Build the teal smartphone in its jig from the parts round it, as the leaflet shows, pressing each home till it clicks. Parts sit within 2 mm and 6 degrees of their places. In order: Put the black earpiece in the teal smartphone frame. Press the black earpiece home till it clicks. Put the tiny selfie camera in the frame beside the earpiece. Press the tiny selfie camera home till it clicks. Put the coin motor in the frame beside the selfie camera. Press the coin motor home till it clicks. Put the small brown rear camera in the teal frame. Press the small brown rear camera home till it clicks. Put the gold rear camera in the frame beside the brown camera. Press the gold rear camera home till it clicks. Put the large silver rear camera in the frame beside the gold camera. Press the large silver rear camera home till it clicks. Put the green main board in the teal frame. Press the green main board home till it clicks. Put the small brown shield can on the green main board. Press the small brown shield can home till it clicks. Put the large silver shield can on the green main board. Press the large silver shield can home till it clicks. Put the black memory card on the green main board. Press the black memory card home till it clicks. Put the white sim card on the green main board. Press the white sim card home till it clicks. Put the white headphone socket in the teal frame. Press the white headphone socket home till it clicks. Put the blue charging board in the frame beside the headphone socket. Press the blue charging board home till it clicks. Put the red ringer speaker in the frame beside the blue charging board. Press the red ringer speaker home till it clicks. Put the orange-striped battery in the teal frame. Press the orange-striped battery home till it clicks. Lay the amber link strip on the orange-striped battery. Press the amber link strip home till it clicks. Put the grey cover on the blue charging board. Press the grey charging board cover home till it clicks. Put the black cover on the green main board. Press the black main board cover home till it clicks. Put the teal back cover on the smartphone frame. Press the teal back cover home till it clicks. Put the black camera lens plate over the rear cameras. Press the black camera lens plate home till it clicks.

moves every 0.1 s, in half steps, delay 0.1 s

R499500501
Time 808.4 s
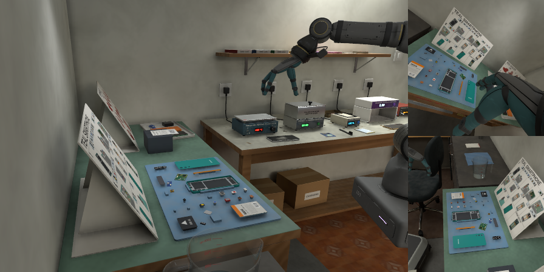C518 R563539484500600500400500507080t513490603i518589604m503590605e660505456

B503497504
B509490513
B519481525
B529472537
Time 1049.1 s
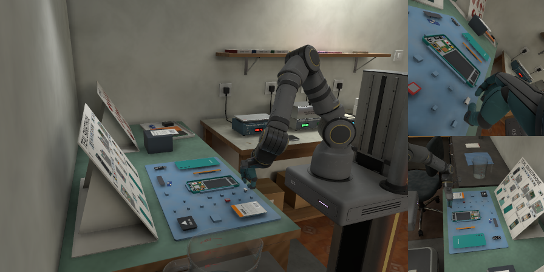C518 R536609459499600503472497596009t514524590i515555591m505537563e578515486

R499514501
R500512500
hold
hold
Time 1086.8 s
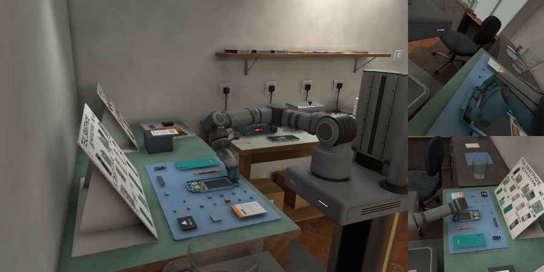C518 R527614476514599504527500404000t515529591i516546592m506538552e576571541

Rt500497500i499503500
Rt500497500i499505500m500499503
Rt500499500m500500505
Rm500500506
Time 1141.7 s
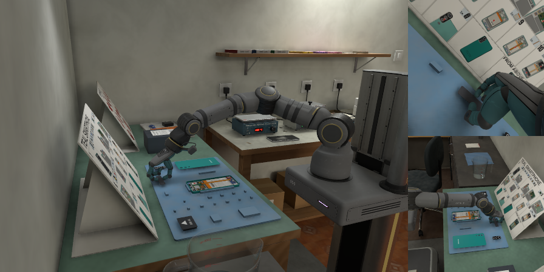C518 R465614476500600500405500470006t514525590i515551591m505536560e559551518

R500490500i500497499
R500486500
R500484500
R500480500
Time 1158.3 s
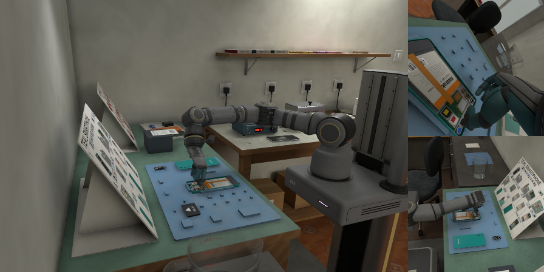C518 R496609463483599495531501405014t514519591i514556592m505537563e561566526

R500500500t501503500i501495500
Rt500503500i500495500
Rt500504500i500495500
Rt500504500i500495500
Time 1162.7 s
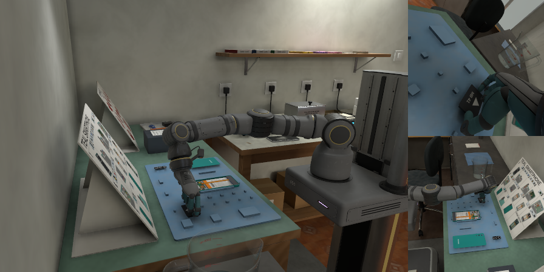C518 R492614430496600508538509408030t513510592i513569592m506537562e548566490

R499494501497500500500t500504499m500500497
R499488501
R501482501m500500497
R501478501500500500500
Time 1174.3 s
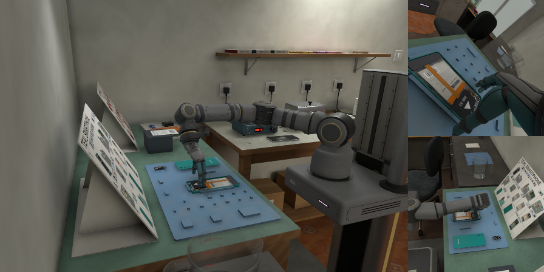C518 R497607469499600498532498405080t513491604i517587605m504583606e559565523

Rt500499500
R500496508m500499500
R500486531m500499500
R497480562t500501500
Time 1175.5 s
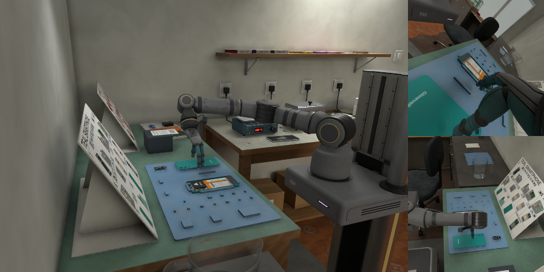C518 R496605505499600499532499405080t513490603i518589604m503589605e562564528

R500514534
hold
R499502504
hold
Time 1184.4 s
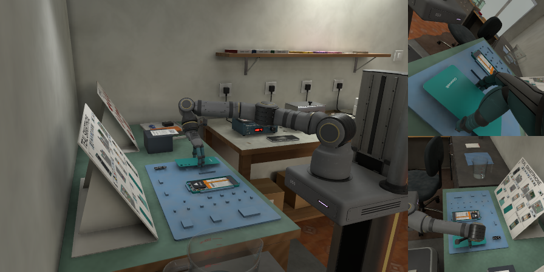C518 R497610514500600500532500405073t513498604i518582605m503584605e562566528

hold
hold
hold
R506490480
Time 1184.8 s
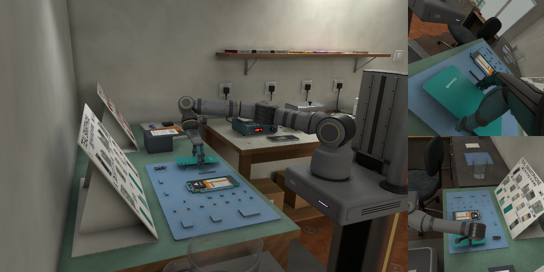C518 R496608514500600500532500405073t513498604i518582605m503584605e562566528

R514484458501500499500
R523482426
R530486405501500496500e524496524
R534492392e517500520
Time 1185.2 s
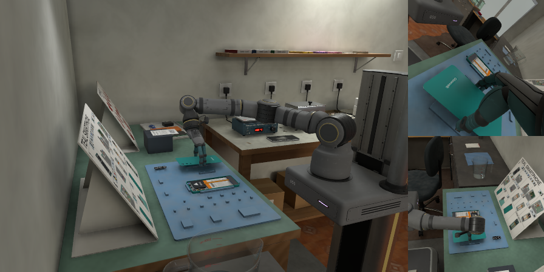C518 R499606507501600501532500405073t513498604i518582605m503584605e564564530

R535496385501502496500t502505501i499495501m500499501e514502514
R535498385500502497500e508500508
R535498385499502496500
R532502391499500496500
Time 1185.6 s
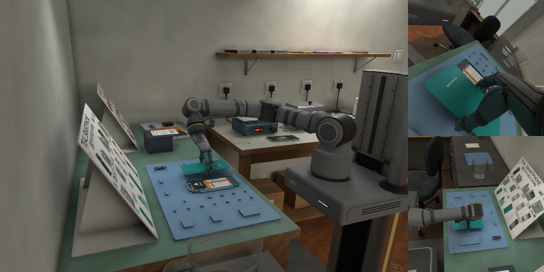C518 R504606489503600502531501405073t514497605i517582605m503583605e567564533

R531504401499500496500
R525508421500500497500t499505501
R518508445e494504494
R510506467e497508497
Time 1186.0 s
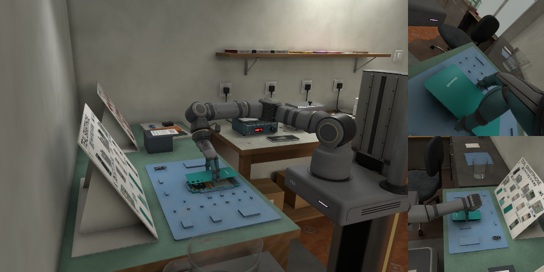C518 R509606474505600502531500405073t514497605i517582605m503583606e566563531

hold
hold
hold
hold
R500502500497500503500
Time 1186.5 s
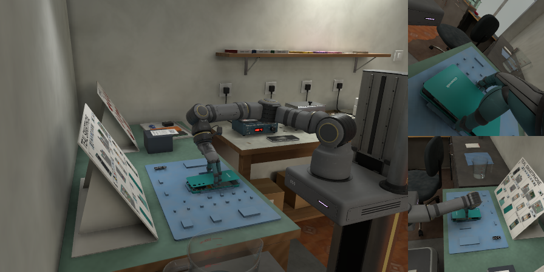C518 R510607471505600502531500405073t513497605i517582605m503583606e565564531

R501506501497500506500
R503510500496500510500
R503512500497500511500
R501510501499500510500
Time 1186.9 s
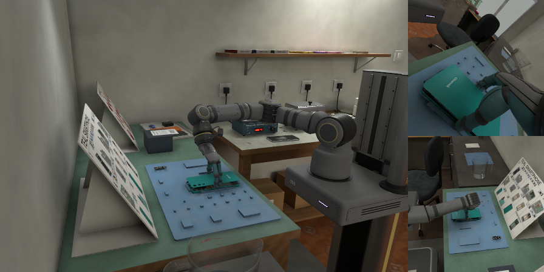C518 R510608471501600500531500405073t513497605i517582605m503583606e566565532

R500508500499500507500
R500504500499500504500
R500502500
hold
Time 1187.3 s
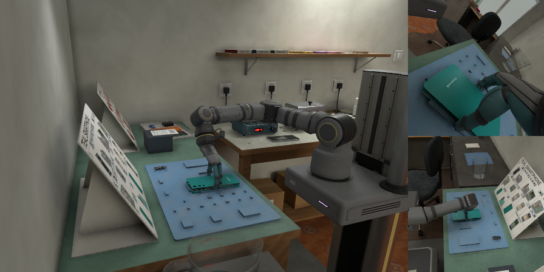C518 R510610471498600499531500405073t513497605i517582605m503583606e568566534

hold
Rt500503500i500498500
Rt500501500i500499500
Rt500499500i500501500m500501500
Rt500498500i500502500m500502500
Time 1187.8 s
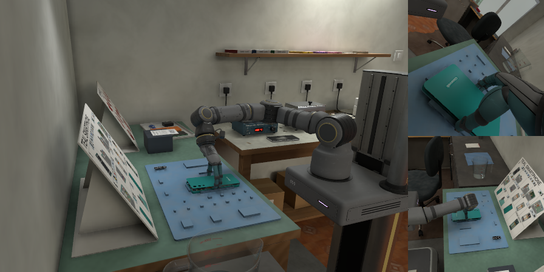C518 R510610471497600499531500405073t513497604i517582605m503583606e568566534

Rt500498500i500502500m500503500
Rm500502500
Rt500498500i500501500
hold
R500494500
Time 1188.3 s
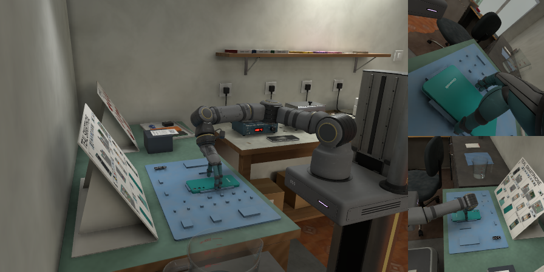C518 R510610471497600499531500405079t513494604i517585605m503586606e568566534

R500484500
R500478500499500499500
R499480499499500496500
R499486499500498494500
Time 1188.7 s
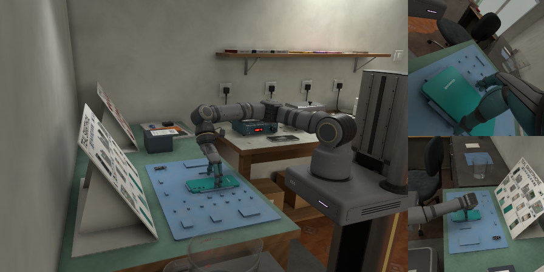C518 R510608471497600499531500405080t513493604i517586605m503586606e568565534

R499492499500498494500
hold
hold
hold
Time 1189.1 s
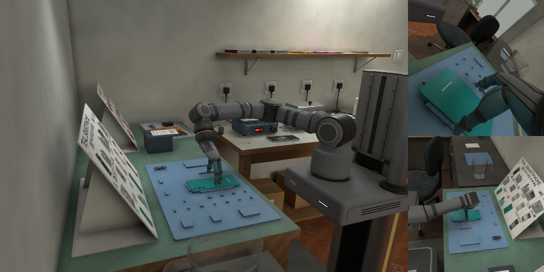C518 R510606471500600499532499405080t513493604i517585605m503586606e567564533

R500504500t500503500i500497500m500498499
R500510500t500509500i500491500m500493499
R500510500t500512500i500488500m500489500
R500508500t500511500i501489500m500487500
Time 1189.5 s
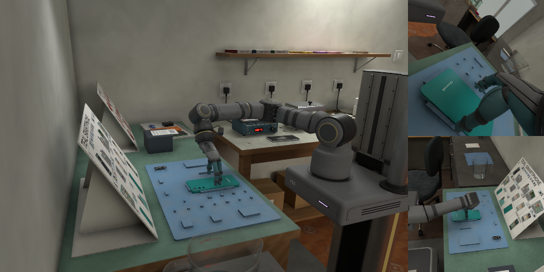C518 R510607471500600499532499405069t513499605i517579605m503582605e567564533

Rt500505500i500497500m500497500
Rt501521498i500486499m500492499
R500502500t500502500i500498500m500497500
Rt501516498i500489499m500493500
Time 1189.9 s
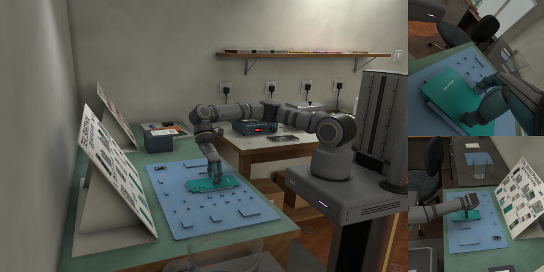C518 R510608471500600499532499405043t513513604i517567605m503572605e567565533

R499504499t499493500i500505500m500500501
hold
Rm500502500
R500504500t500495500
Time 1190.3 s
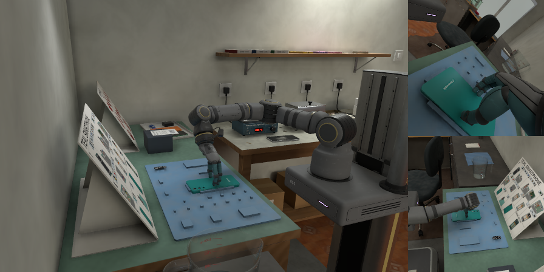C518 R510608471500600499532499405045t513511604i518569605m503570606e567565533

R500506500
R500508500
R500506500
hold
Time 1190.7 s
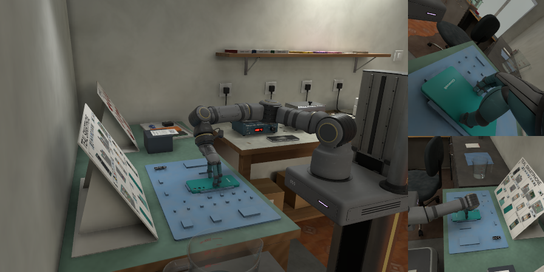C518 R510609471500600499532499405049t513508604i518570605m503570605e567565533

R500504500
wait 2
R500508500
R500510500
R500514500
R500520500t500500501m500501501
R499522501
R499524501m500502501
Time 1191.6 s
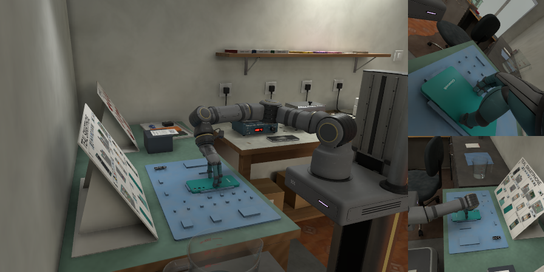C518 R510609470500600499532499405050t513507604i517570605m503570605e567565533

R499524501
hold
hold
R500502500t501501500m500503501
R500482500500500500500e503500503
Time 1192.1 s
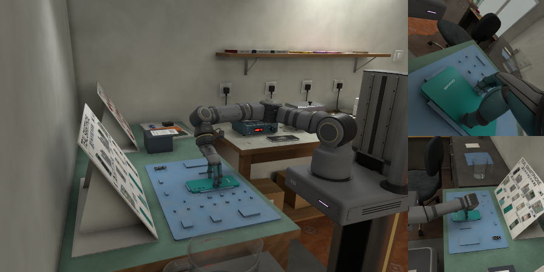C518 R510609470499600499532500405050t512507605i517570605m503570605e567565533

R501478499m501503501
hold
Rm500499500
hold
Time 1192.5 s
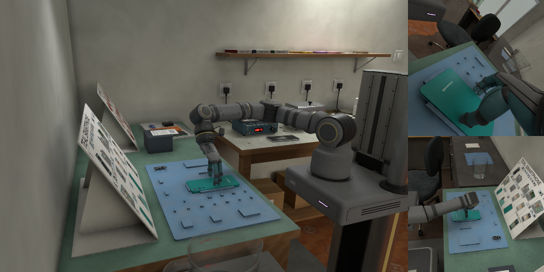C518 R510607470499600500532500405051t513508605i517571605m504572606e567565533

hold
Rm500499499
Rt500499500i500501501m500499499
Rt499495500i499506501m500489495
Rt499489500i497512500m500475484
Rt500484499i496515498m501469469
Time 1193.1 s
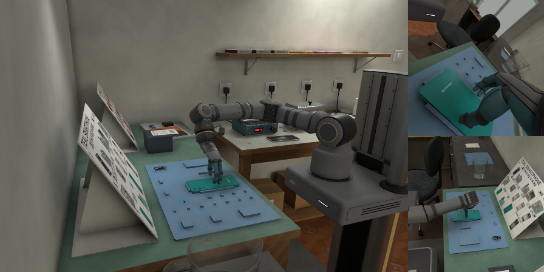C518 R510607470499600499532500405051t513506605i517574606m503565603e567565533

Rt500486499i496512498m502477466
Ri498507498
Rt500496499
Rm500499494
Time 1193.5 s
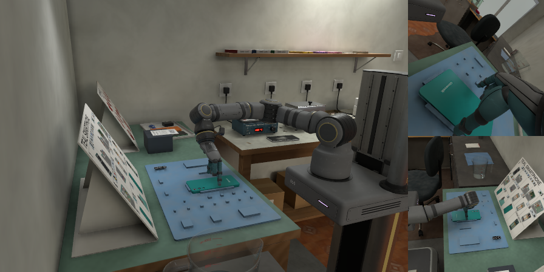C518 R510607470499600499532500405059t512491604i513588604m505537568e567565533

Rm500500496
hold
R492494506500508500500t500508501i499495500
R475486517500524500500t501512497i500489492m500500499
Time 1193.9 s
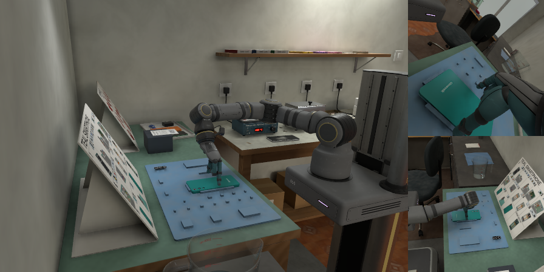C518 R510607470499600499532500405059t512490603i513585605m505537563e567565533

R451480533499546499500t500515491i500490491
R425482550499568499500t500512487i500493488
R407488562499586499500t500509492i500496494
R397494569499596501500t500513498i501488497m500500498e514486511
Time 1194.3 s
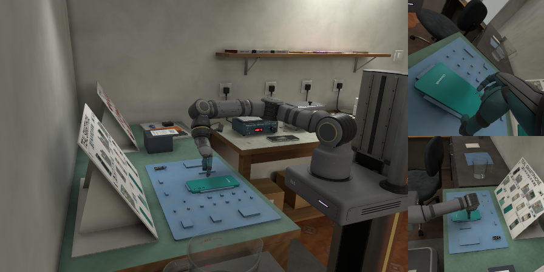C518 R502604476500600499507499400035t513507595i513572596m505537562e568563534

R393496574499600501500t500501498i500498496m500500501
R393498574499600501500t500504500i501495499m500500499
R391498572499600501500t501514496i502487496m500500498
R391500572500600503500t500497498i500503498m500500501
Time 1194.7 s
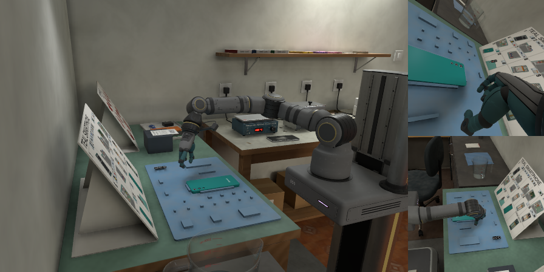C518 R486604487500600499454499411026t513513593i513566593m505537562e570560535

R394506569500598503500t500495498i499505498m500500501e484474476
R400518567499592504500t499489499i498511499
R414528555499578504500i499505500
R435534543500560503500
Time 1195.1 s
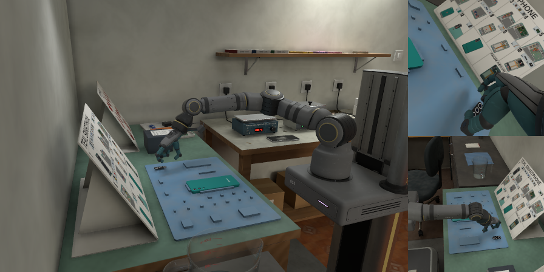C518 R469605498499600498415498447029t513510591i513568591m505537562e567556531

R458528528500540503500
R476520516501522501500
hold
R496504501501504501500
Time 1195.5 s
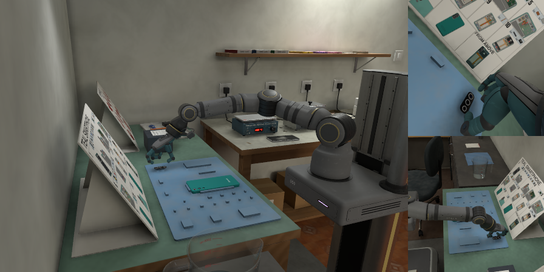C518 R462609503498600499406497467031t513509591i513570592m505537562e564556527

hold
hold
hold
R503508494
R503516492
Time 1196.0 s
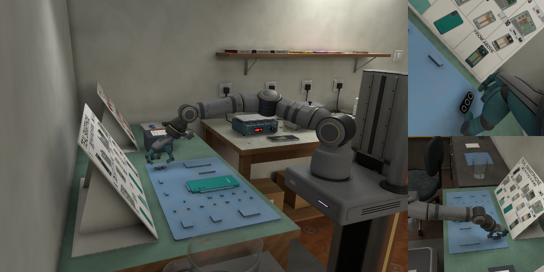C518 R462610503497600499405497468032t513509591i513570592m505537562e564555527

R503520492
R501518496
R500516497500502500500
R500512500
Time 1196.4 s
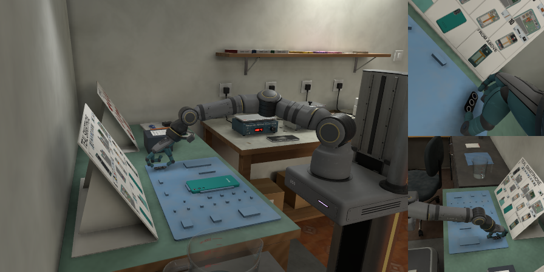C518 R462612502497600499405497468032t513509591i513570592m505537562e564556527

hold
hold
hold
hold
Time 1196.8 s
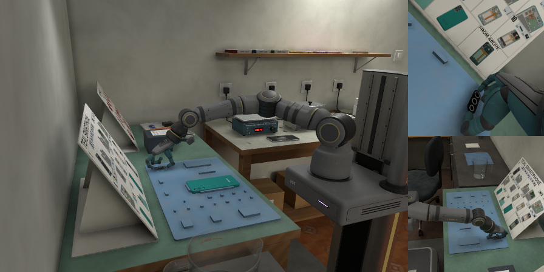C518 R462614502497600499405497469032t513509591i513570592m505537562e563556527

Rt501505500i501495500
hold
Ri501495500
Rt500502500i500499500
Ri500498499m500500499
Rt500501499m500500497
Rt500502499i500497499
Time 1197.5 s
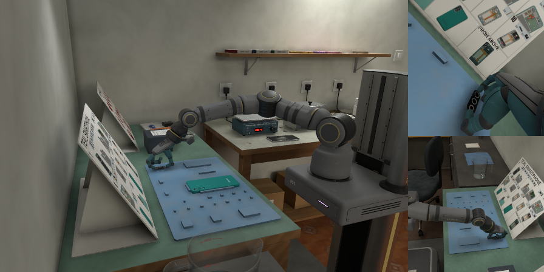C518 R462614502497600499405497469026t513512591i513566591m505537562e563556527

Rm500500497
R500498500m500500498
Rm500500498
R500496500
R500496500
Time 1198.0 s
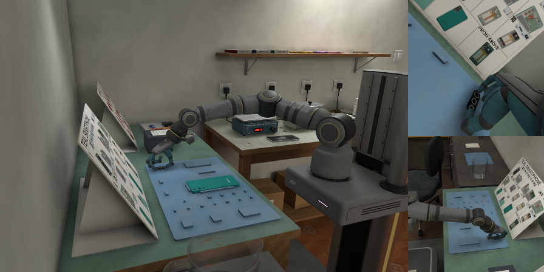C518 R462614502497600499405497469025t513513590i513566591m505537558e563556527

R500492500
R500490500
R500486500t500502500i500498500
R500484500i500498500
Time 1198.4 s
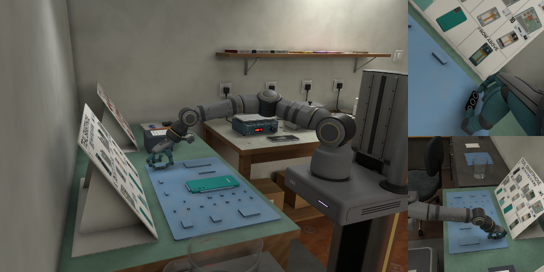C518 R462613502497600499405497469023t513514590i514563591m505537557e564556527

R500486500i500499501m500500505
Rt501504500i501496501
Ri501496500
R499498499t501504500i501495500
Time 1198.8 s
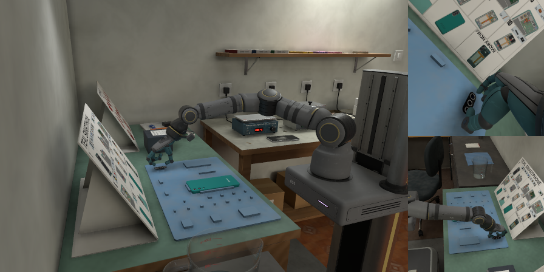C518 R462611502497600499405497469020t513516590i514562591m505536561e564555527

Rt500503500i500495500
Rt500503500i500495500
Rt500503500i500495500
Rt501503500i501495500
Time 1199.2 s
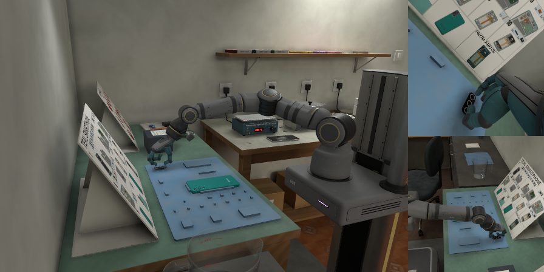C518 R462611502497600499405497469013t514520590i514555592m505537562e564555527

Rt501503500i501495500
Rt501503500i501495500
Rt500503500i500495500
Rt500504500i500495500
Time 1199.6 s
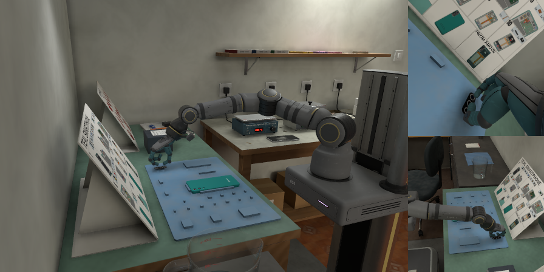C518 R462611502497600499405497469006t515524590i516550592m505537562e564555527

Ri500495500
Rt500504500i501495500
Rt500504500
Rt500504500
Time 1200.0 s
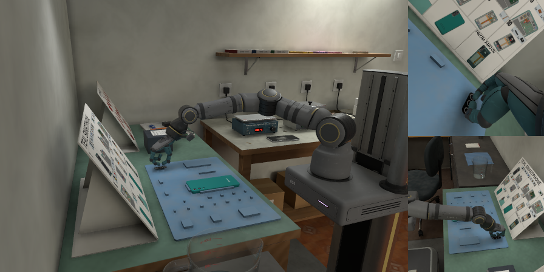C518 R462611502497600499405497469000t515528590i516544592m505537562e564555527

R500498500500510500500t500497500i499510500
R500498500500526500500t499491501i498515500
R501498499500548500500
R504500499500570500500t500494500
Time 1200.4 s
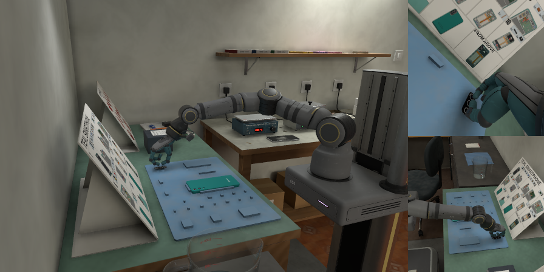C518 R462610502497600499404497473003t515527591i516550592m505537562e564553527

R506500500500588500500t500498499e491428441
R504498501500596500500
R503496503500600500500
R501494501501602501500
